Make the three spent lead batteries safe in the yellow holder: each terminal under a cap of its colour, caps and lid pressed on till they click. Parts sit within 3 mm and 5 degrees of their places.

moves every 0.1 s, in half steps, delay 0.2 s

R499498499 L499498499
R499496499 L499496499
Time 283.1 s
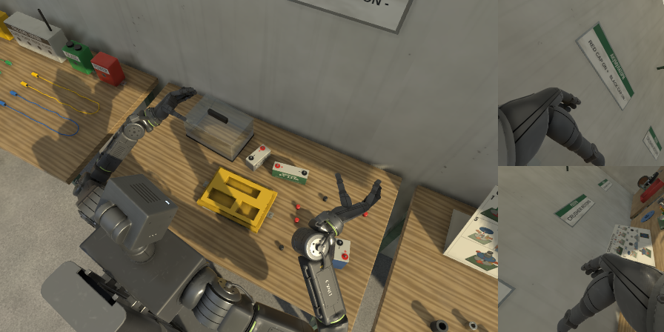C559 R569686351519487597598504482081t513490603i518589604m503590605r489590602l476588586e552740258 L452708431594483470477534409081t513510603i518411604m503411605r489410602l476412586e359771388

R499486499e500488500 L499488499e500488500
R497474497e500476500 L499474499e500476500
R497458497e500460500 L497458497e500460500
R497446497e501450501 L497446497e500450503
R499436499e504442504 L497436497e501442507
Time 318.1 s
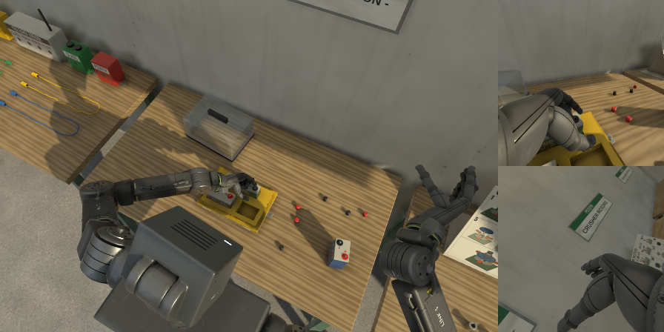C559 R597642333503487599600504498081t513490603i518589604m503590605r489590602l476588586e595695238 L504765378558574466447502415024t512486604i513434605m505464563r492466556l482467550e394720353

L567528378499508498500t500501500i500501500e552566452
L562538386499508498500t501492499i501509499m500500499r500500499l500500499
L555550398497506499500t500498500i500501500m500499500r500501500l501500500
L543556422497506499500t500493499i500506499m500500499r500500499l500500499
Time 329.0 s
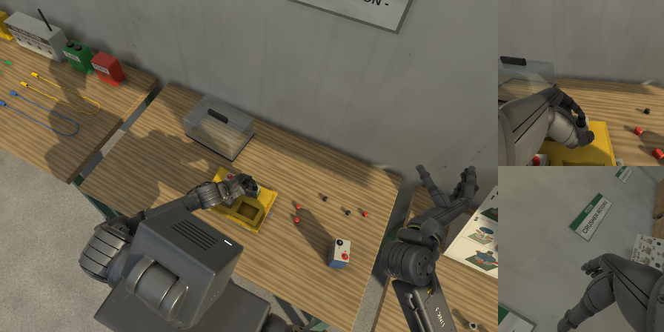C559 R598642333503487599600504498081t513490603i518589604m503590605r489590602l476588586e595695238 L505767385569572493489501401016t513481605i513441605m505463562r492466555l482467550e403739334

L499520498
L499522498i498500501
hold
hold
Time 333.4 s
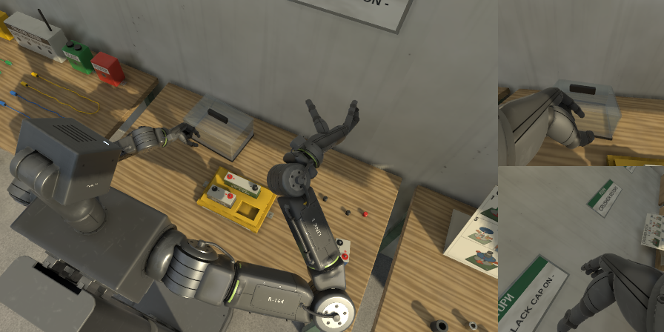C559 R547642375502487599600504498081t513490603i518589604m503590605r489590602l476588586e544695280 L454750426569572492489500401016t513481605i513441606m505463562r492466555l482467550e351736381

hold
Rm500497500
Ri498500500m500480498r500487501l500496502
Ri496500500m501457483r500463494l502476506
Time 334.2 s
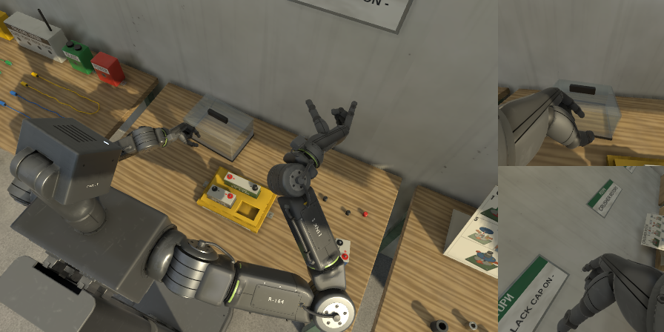C559 R547642375502487599600504498063t513490603i514589604m504541578r490541585l479547587e544695280 L454750426569572492489500401016t513481605i513441606m505463562r492466555l482467550e351736381

Rm500499495l500501489
Rt500501500i500499500m500500497r500500496l500501496
R502520499496500500500t500507501i500494501
R507548500490498499500t500512501i500488501
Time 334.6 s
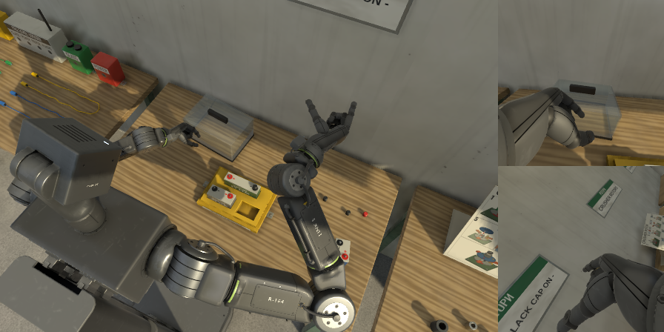C559 R547642375502487599600504498061t513490603i513589604m505537563r492533559l482532551e544695280 L454750426569572492489500401016t513481605i513441606m505463562r492466555l482467550e351736381

R514584500483498499500t500515501i500485501
R522610500479498497500t500513500i500487500e469554456
R524628501475498497500t500512500i500487500e464560454
R526636500473498498500t500508500i500492500e461558454
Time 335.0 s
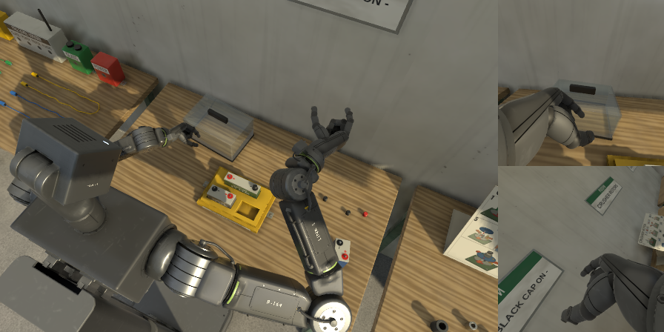C559 R548650375501493600600504499039t513503605i513574605m505537563r492534555l482533550e543698277 L454750426569572492489500401016t513481605i513441606m505463562r492466555l482467550e351736381

R524638501473498498500t500509500i500493500m500500499l500500499e460552457
R525638503473498498500t500499500i500499500l501500500e462544460
R525638503473498498500t500502500i500497500e466534465
R525640503471498499500t500505499i500494499e471526469
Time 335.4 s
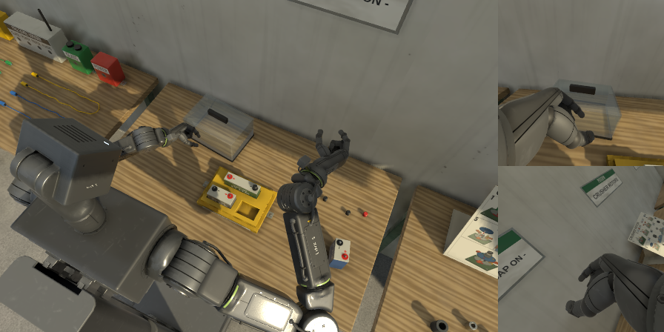C559 R553673376500508600600503500023t513515605i513563605m505537562r492534555l482533550e537708269 L454750426569572492489500401016t513481605i513441606m505463562r492466555l482467550e351736381

R527640502470498498500t501520496i502481495m500500498r500500498l500500498e476520473
R527640502470498498500t500502500i499500500m500500501r500500501l499500500e480516480
R525640503470496498500m500500501r500500501l500500501e484514486
R525638503473496498500i499509502l500500501e488512493
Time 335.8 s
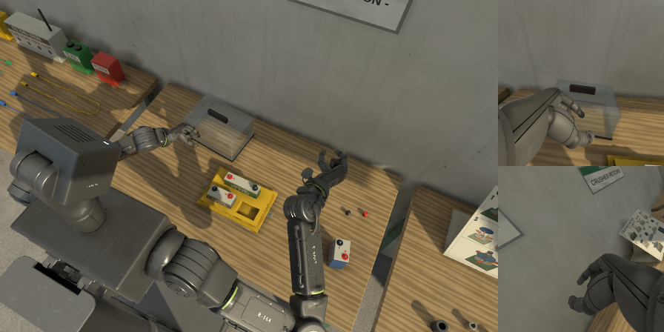C559 R558696376499523597600502501007t513525603i514551603m505537561r492534554l482533549e531713264 L454750426569572492489500401016t513481605i513441606m505463562r492466555l482467550e351736381

R525638503473498498500e491514501
R525640503473498498500e494516509
R525640503470498498500
R525640503470498498500
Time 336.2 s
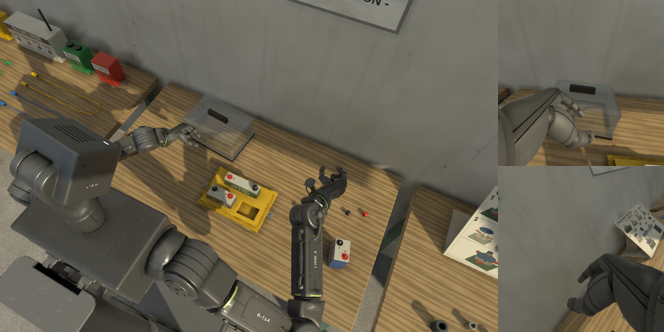C559 R562720377497538593600501503018t513518604i513561605m505537562r492534556l482533550e529716262 L454750426569572492489500401016t513481605i513441606m505463562r492466555l482467550e352736381

R527638504470498498500
R527638504471498499500e495524534
R527638504473496498500e497524540
R524638504473496498500e496526545
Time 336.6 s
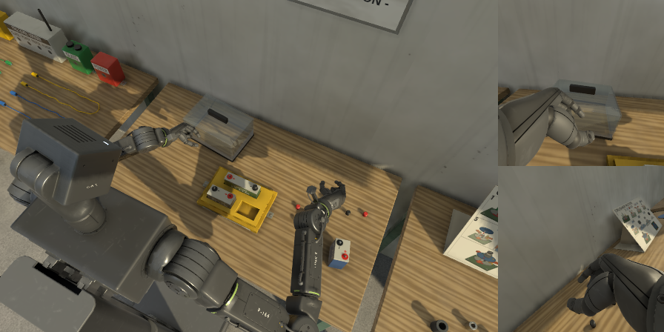C559 R567744378497552585600500504018t513518604i513561605m505537562r492534556l482533550e527720265 L454750426569572492489500401016t513481605i513441606m505463562r492466555l482467550e352736381

R523632502473498498500e494530549
R521624503475498497500e493530552
R515602502477498498500
R508578502483498499500
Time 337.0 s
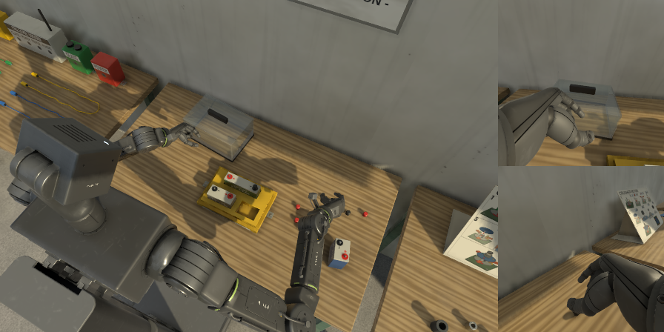C559 R571767378495564576600500506018t513518604i513561605m505537562r492534556l482533550e527724272 L454750426569572492489500401016t513481605i513441606m505463562r492466555l482467550e351736381

R504546500
R500522500494500499500
R499506498
hold
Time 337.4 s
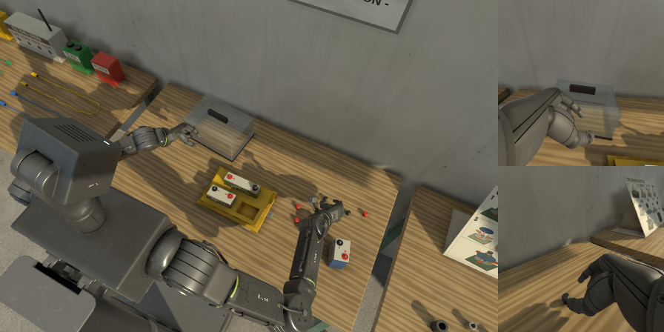C559 R573779378495571570600500507018t513518604i513561605m505537562r492534556l482533550e525728278 L454750426569572492489500401016t513481605i513441606m505463562r492466555l482467550e351736381

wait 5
R496496498
hold
hold
hold
R497510507
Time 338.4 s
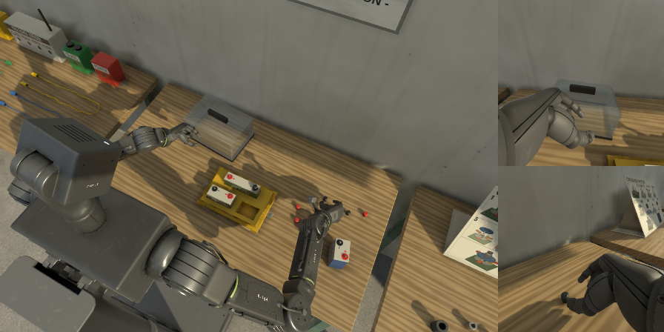C559 R573780378495572570600500507018t513518604i513561605m505537562r492534556l482533550e525728279 L454750426569572492489500401016t513481605i513441606m505463562r492466555l482467550e351736381

R496524517
R495534525
R495534529500502500500
R495530529
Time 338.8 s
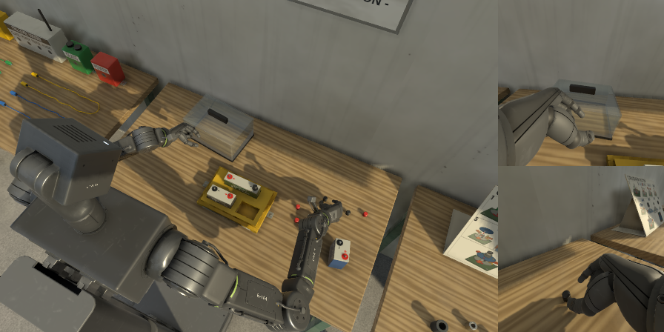C559 R573782380495571570600500507018t513518604i513561605m505537562r492534556l482533550e525729280 L454750426569572492489500401016t513481605i513441606m505463562r492466555l482467550e351736381

R495524525
R495514515500500500500
R497508507
hold
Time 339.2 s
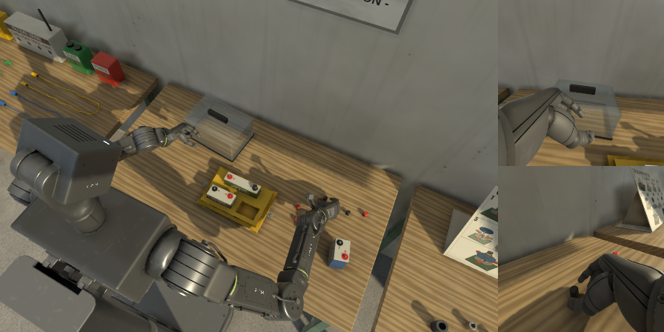C559 R573787384496571570600500506018t513518604i513561605m505537562r492534556l482533550e522733286 L454750426569572492489500401016t513481605i513441606m505463562r492466555l482467550e352736381

Rt500504500i500498500
Rt500506500i500496500
hold
Rt500505500i500496500
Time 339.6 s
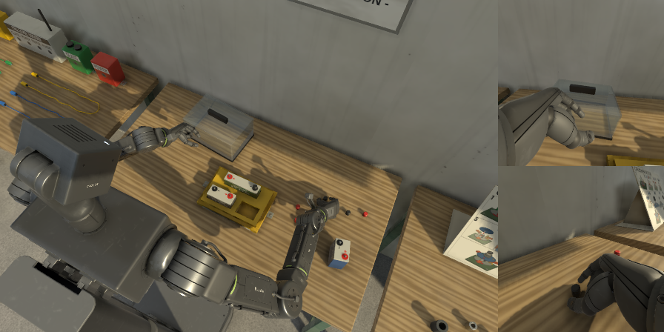C559 R573788385496572570600500506016t513519604i513560605m505537562r492534556l482533550e521733288 L454750426569572492489500401016t513481605i513441606m505463562r492466555l482467550e351736381

Rt500504500i500496500
Rt500504500i500496500
Rt500504500i500496500
Rt500504500i500496500
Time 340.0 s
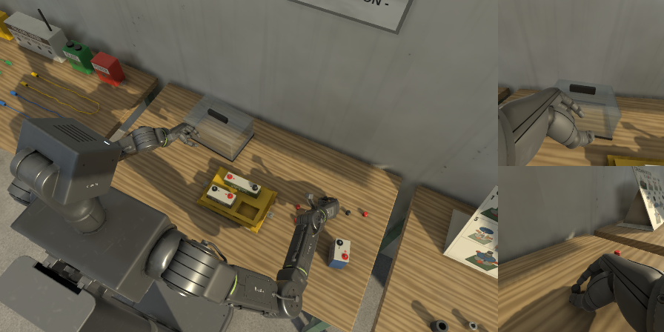C559 R573788385496572570600500506008t513526604i513555605m505537562r492534556l482533550e521733288 L454750426569572492489500401016t513481605i513441606m505463562r492466555l482467550e351736381

Rt500502500i500497500
Rt500504499i500496499r500500499
Rt500506498i501494498m500500497r500500497l500500498
Rt500508498i501493498l501500498
Rl501500498
Rm500500497r500500498l501500498
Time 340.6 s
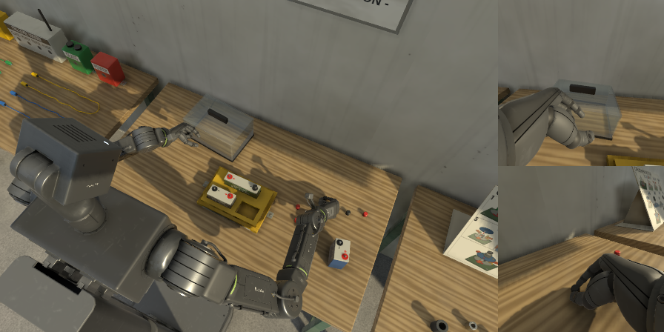C559 R573788385496572570600500506004t513528605i513552605m505537561r492534555l482533550e521733288 L454750426569572492489500401016t513481605i513441606m505463562r492466555l482467550e351736381

Rr500500498l500500498
hold
Rm500500498r500501498l500501498
R497484499500496500500
R494460499500490500500
R480432499500482500500
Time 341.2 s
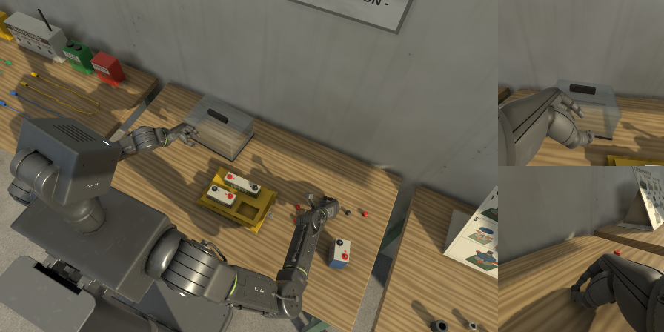C559 R573788385496572570600500506003t513529605i513552605m505537556r492534550l482534546e521733288 L454750426569572492489500401016t513481605i513441606m505463562r492466555l482467550e351736381

R457412499500476500500e548444453
R425408501500470500500e544442450
R400420502500466500500e535448454
R379436504500464500500e523460462
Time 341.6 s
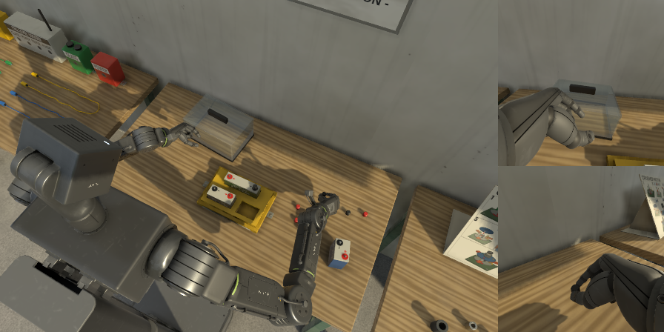C559 R569777385489572569599500516003t513529605i513552605m505537556r492534550l482534545e526728283 L454750426569572492489500401016t513481605i513441606m505463562r492466555l482467550e351736381

R370450505501464502500e514472470
R366460505501464502500e509480477
R363466505501464502500
R363470505500464500500
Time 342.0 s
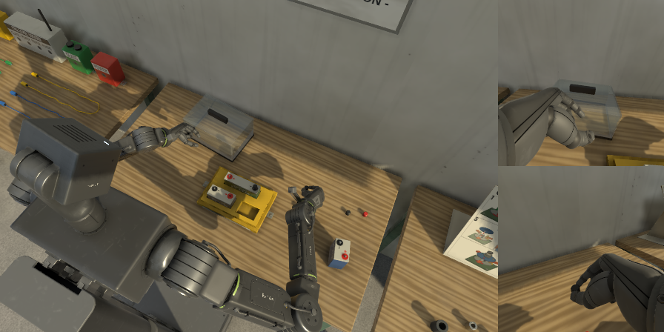C559 R550767386477572566594500534003t513529605i513552605m505537556r492534550l482534545e531721276 L454750426569572492489500401016t513481605i513441606m505463562r492466555l482467550e351736381

R361472506500464500500
R361470506500462500500
R361470506501464502500
R362470507501464502500e500506519
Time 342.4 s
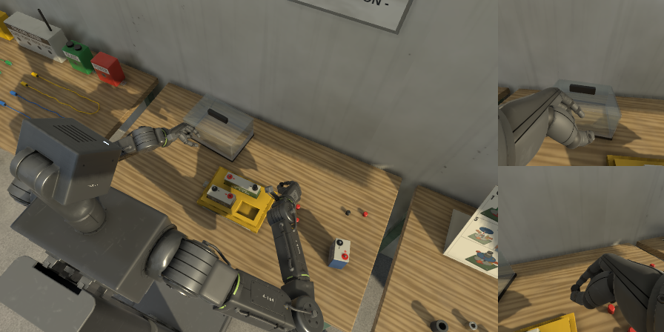C559 R528762387465572560586500551003t513529605i513552605m505537556r492534550l482534545e531720274 L454750426569572492489500401016t513481605i513441606m505463562r492466555l482467550e351736381

R362470507501464502500
R362472507500464500500
R361474506500464500500
R361484506500464500500
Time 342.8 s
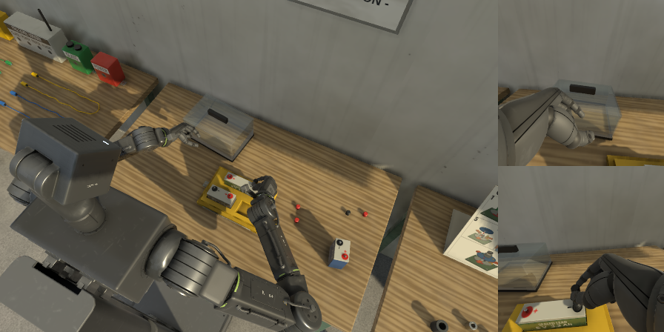C559 R505758388453572552574500567003t513529605i513552605m505537556r492534550l482534545e530721276 L454750426569572492489500401016t513481605i513441606m505463562r492466555l482467550e352736381

R364498506501464502500
R378522507501464502500
R403552505501468502500e478530536
R436566503500472500500
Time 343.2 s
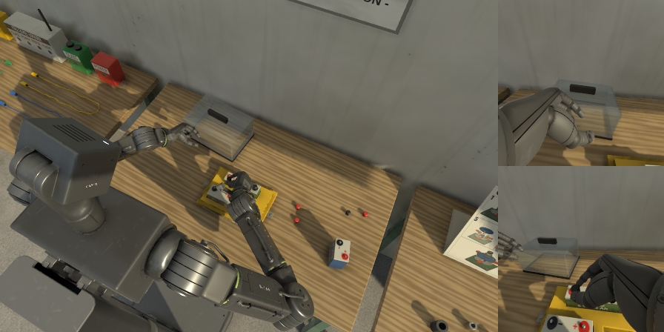C559 R483756389444572541559500580003t513529605i513552605m505537556r492534550l482534545e527727283 L454750426569572492489500401016t513481605i513441606m505463562r492466555l482467550e352736381

R465566501500478500500
R486548500500486500500
R496528498
hold
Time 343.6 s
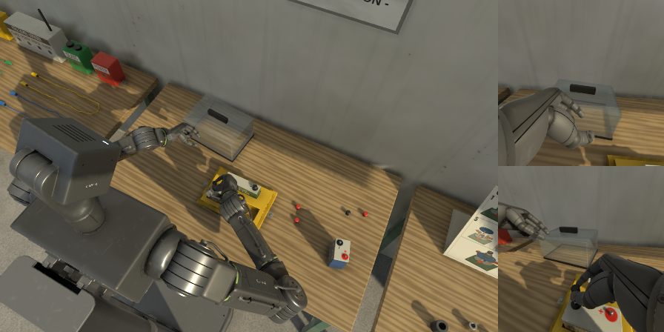C559 R472766389438572532546500589003t513529605i513552605m505537556r492534550l482534545e524731287 L454750426569572492489500401016t513481605i513441606m505463562r492466555l482467550e352736381

hold
R499500498
hold
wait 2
R499500498
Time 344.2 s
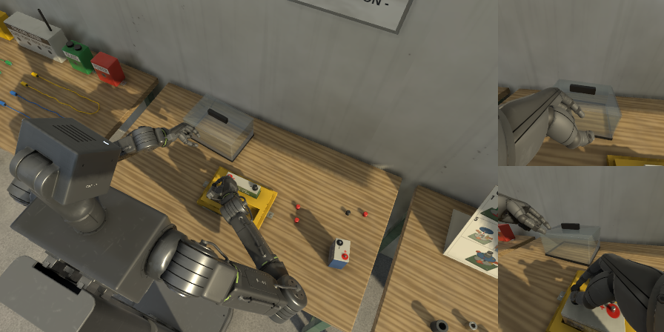C559 R472768389438572531545500589003t513529605i513552605m505537556r492534550l482534545e524731288 L454750426569572492489500401016t513481605i513441606m505463562r492466555l482467550e351736381

R498502497
R498504497
R498506497
R499506498
R499508498
R499508498
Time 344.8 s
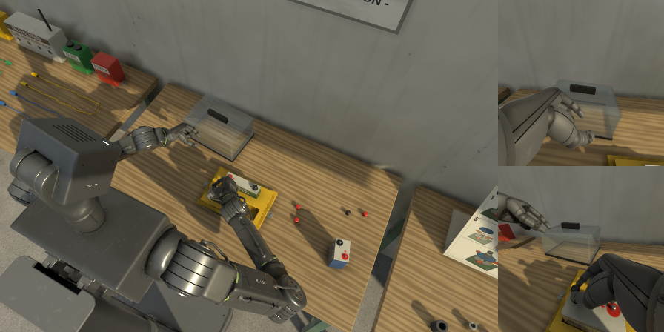C559 R472769389438572531545500589003t513529605i513552605m505537556r492534550l482534545e523731288 L454750426569572492489500401016t513481605i513441606m505463562r492466555l482467550e351736381

R499508498
R499506498
R500506500
hold
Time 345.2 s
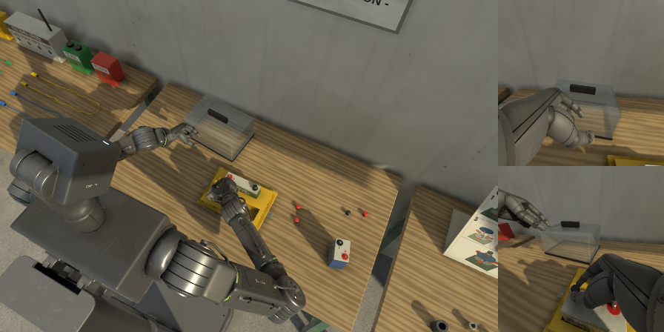C559 R472770389438572531545500589003t513529605i513552605m505537556r492534550l482534545e523732288 L454750426569572492489500401016t513481605i513441606m505463562r492466555l482467550e351736381

hold
R499500498
hold
hold
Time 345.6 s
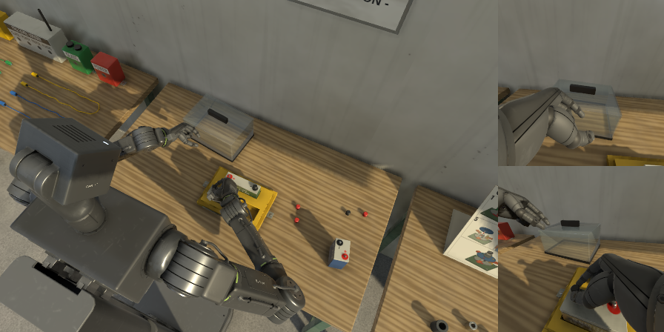C559 R472771389438572531545500589003t513528605i513552605m505537556r492534550l482534545e523732288 L454750426569572492489500401016t513481605i513441606m505463562r492466555l482467550e351736381

Rt502507498
Rt501505499i500495499
Rt500502500i500498500
Rt499500500i500501500
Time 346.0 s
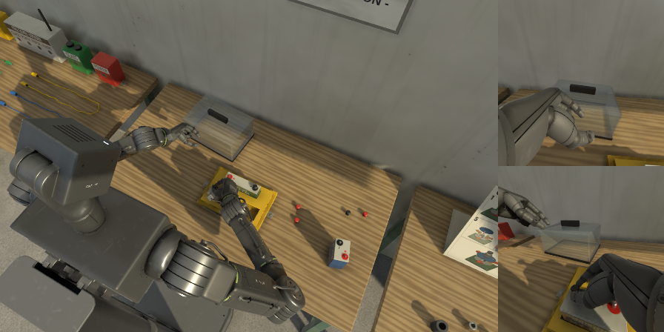C559 R472771389438572531545500589003t513528605i513552605m505537556r492534550l482534545e523732288 L454750426569572492489500401016t513481605i513441606m505463562r492466555l482467550e351736381

Rt499499500i500501500
Rt500498500i500502500
Rt500498500i500503500
Rt500494499i500506499m500500501r500500501l500500501
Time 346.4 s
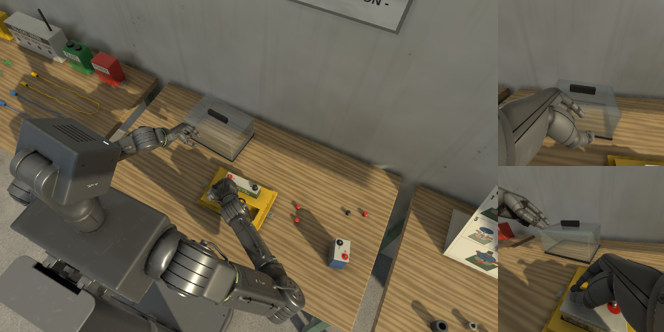C559 R472771389438572531545500589005t513527605i513553606m505537556r492534550l482534545e523732288 L454750426569572492489500401016t513481605i513441606m505463562r492466555l482467550e351736381

Rt500493499m500499503r500499502
Rt500495500i500503500r500499503l500500502
Rm500500505l500500502
R499498498r500500502
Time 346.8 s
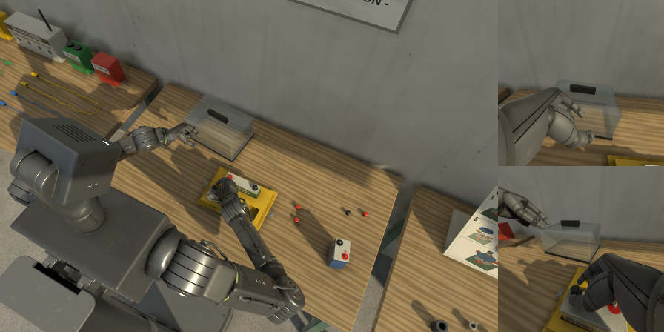C559 R472771389438572531545500589013t513522605i513558605m505536557r492534551l482534546e523732288 L454750426569572492489500401016t513481605i513441606m505463562r492466555l482467550e351736381

R499488498m500500502r500500502l500500501
R499480498m500501501l500500501
R498474497r500500502l501499502
R495476492
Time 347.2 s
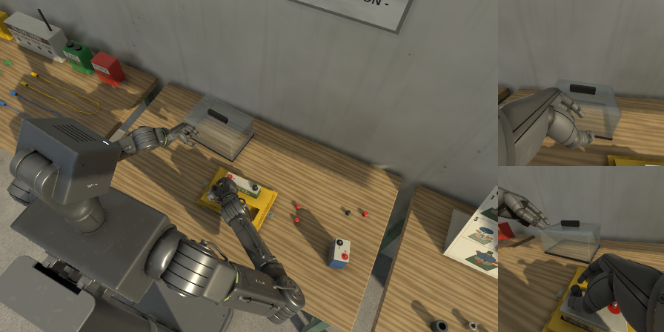C559 R472771389438572531545500589016t512519605i513560605m505536561r492533554l482534548e523732288 L454750426569572492489500401016t513481605i513441606m505463562r492466555l482467550e351736381

R492484484m500500501
R488490477
R487498475
R487502480
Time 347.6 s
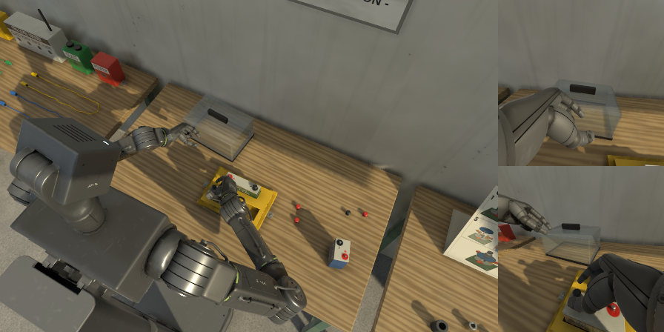C559 R471767388438572531545500589016t512519605i513560605m505537562r492533556l483533550e524731287 L454750426569572492489500401016t513481605i513441606m505463562r492466555l482467550e351736381

R491508487
R496510493
R498512497
R499510498
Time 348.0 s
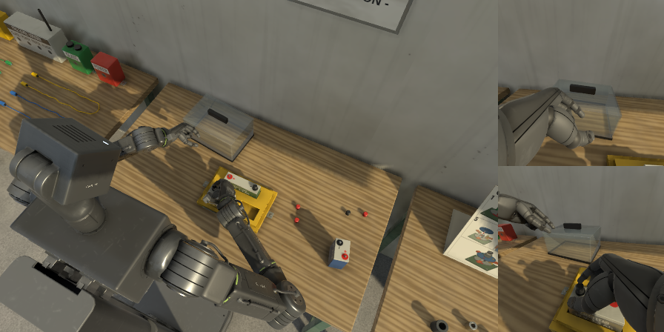C559 R469768385438572531545500589016t512519605i513559605m505537563r492533556l483533550e523732284 L454750426569572492489500401016t513481605i513441606m505463562r492466555l482467550e351736381

R499510498
R499512498
R499516498i499500500
R499518498i498500500
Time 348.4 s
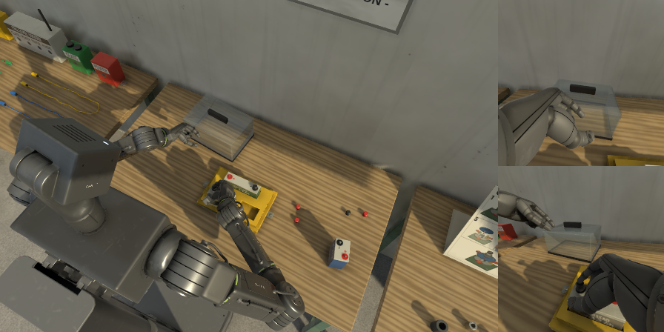C559 R469769385438571532545500589016t512519605i514559605m505537563r492533556l483533550e522732284 L454750426569572492489500401016t513481605i513441606m505463562r492466555l482467550e352736381

R498520497
R498522497
hold
Ri497502501
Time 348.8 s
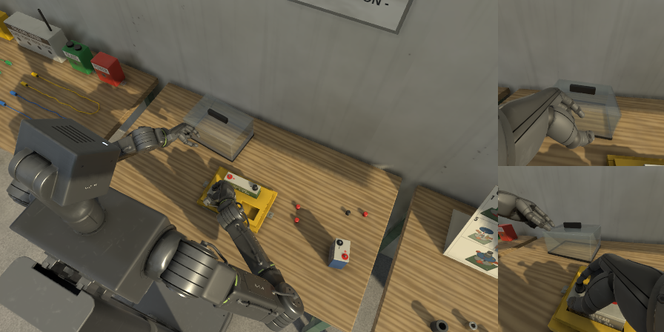C559 R470769385438571533545498589015t512519605i514558605m505537563r492533556l483533550e522732284 L454750426569572492489500401016t513481605i513441606m505463562r492466555l482467550e352736381

hold
Ri496503501
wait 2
R496498498i495503501
R500476496t500498500i495506501
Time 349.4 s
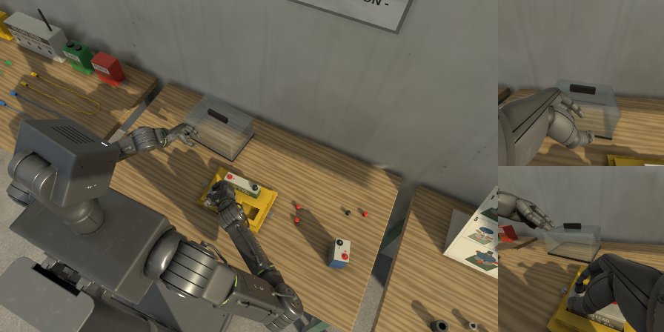C559 R470770385438571533545497589015t512519605i515558605m505537563r492533556l483533550e522732283 L454750426569572492489500401016t513481605i513441606m505463562r492466555l482467550e352736381

R520458490496510500500i494506500
R546450480497520499500i496505500e521472470
R577466465498530501500i500500499e520464447
R600488455500536500500i501497499e521458432
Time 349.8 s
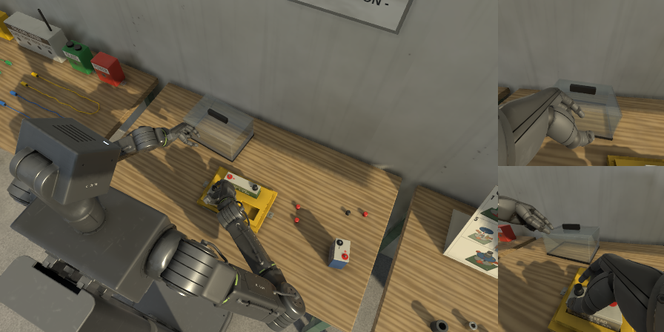C559 R471766384439572533547499588020t512518605i511563606m505537563r492533556l483533550e523732283 L454750426569572492489500401016t513481605i513441606m505463562r492466555l482467550e352736381

R614508451500538500500e514458425
R621520451500538500500i501499500
R622524450499538498500
R622526450499538498500
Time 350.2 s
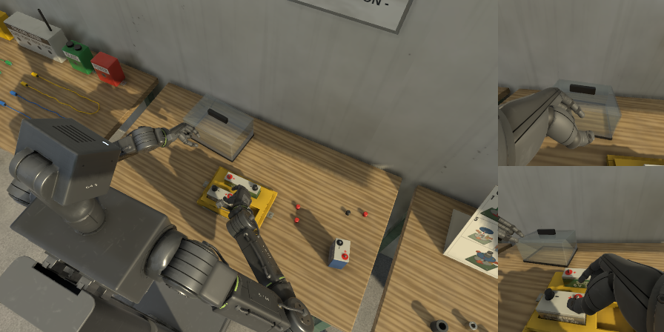C559 R487764378446572544563500577019t512518605i512561605m505537563r492533556l483533550e526725273 L454750426569572492489500401016t513481605i513441606m505463562r492466555l482467550e351736381

R622528450499538498500
R622528450499538498500
R622528450500540500500e488480455
R622528450500540500500e485486462
